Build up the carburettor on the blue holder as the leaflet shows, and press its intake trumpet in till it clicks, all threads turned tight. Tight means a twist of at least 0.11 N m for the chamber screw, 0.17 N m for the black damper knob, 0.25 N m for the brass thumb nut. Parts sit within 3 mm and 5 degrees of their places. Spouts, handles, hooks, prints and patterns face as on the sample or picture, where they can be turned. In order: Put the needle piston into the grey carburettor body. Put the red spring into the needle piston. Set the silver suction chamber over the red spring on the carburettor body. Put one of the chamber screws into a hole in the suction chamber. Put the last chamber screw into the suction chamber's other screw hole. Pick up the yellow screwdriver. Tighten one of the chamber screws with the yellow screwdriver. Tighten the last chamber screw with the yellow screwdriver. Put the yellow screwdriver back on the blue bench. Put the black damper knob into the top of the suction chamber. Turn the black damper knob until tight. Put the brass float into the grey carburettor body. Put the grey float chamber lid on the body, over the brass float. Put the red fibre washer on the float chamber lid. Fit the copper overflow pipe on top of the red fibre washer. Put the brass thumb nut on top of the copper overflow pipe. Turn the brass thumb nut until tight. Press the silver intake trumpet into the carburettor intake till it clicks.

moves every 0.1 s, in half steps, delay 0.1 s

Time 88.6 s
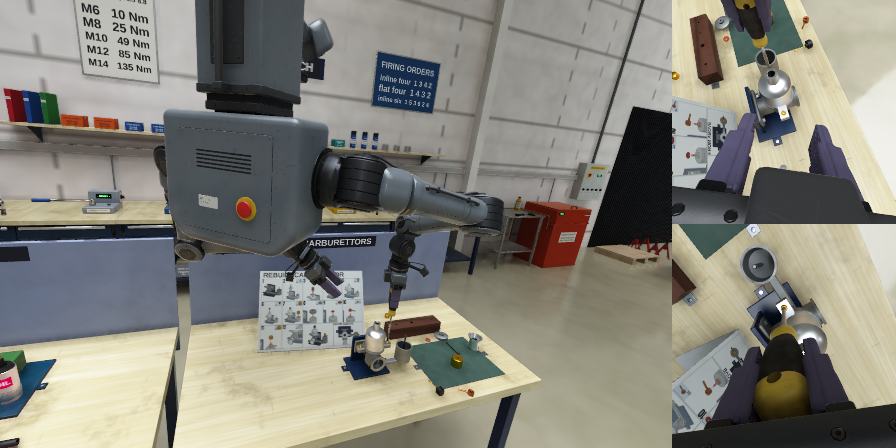C515 R562636501500600500477500403035e592537441 L512617485572569509490523403050e387593502

R501504498501600498500
R501504498500598500500
R501504498500598500500
R501504498500598500500
R501504498500600500500
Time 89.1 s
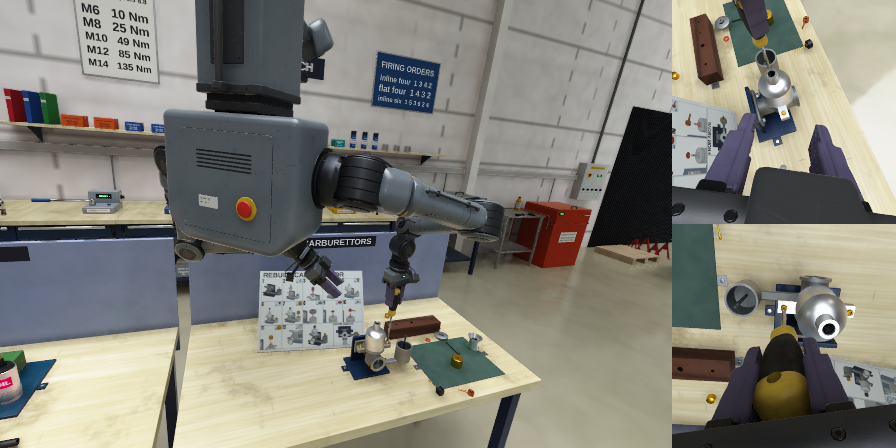C515 R562636501500600500408500461035e592540440 L511617485572569509490523403050e386593502

R501502498500600500500e497508501
R501502498498598499500
R501502498500598500500
R501502498500592500500
R500502500500556500500
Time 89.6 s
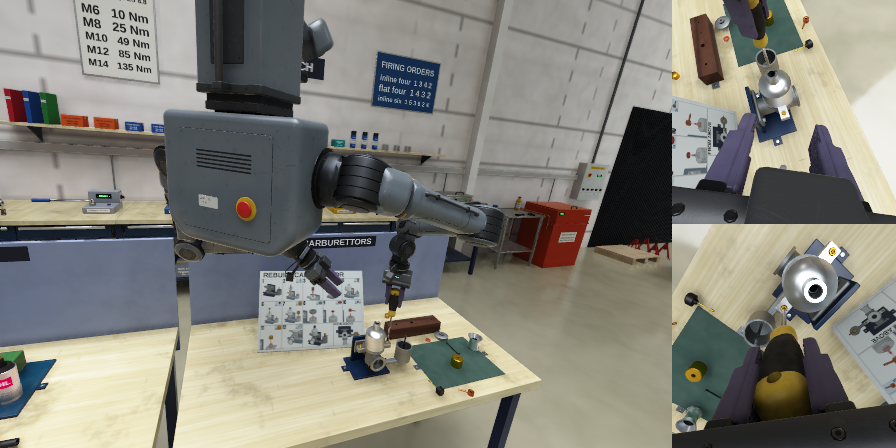C515 R562636500500600500414500550035e592542438 L512617485572569509490523403050e386593502

hold
R500502500500502500500
hold
R498500499
R498494499
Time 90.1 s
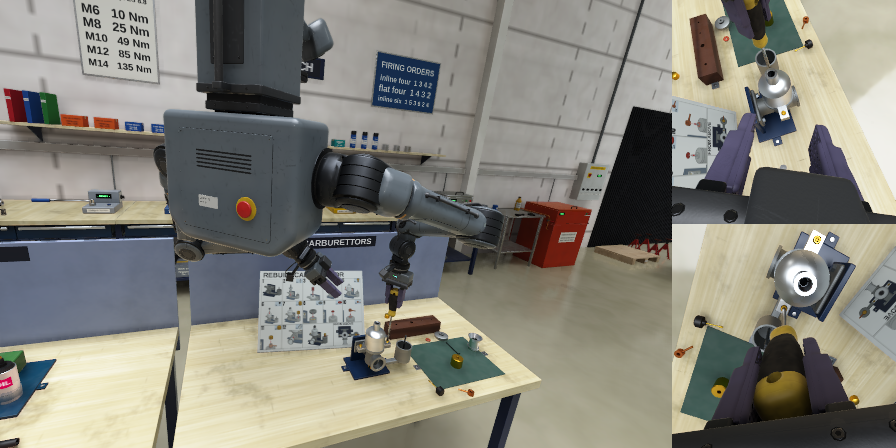C515 R562636501500600500418500558035e591543438 L512617485572569509490523403050e386593502

R500488500500492500500
R500488500499452502500e503484507
R502494501500410500500
R502498501500392500500
R498500499498388499500
